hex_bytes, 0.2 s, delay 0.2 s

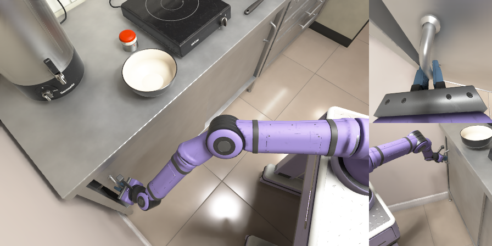R -305 1029 209, -79 51 34, 40 0 92, 13. Camera 1714, -2 89 45, 100 2 0

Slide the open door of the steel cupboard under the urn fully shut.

80878E8247FB80C808FFF
